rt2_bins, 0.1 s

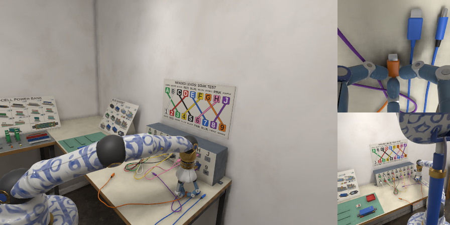R 589 -272 11, 1 1 -100, -50 -86 -1, 12, tips 0 -18 133, 16 8 134, -6 3 129. Base. Camera 30 -677 561, 70 67 -24, 70 -71 6

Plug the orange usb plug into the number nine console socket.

0 129 128 127 128 128 128 255 128 128 128 128 128 128 128 128 128 128 128 128
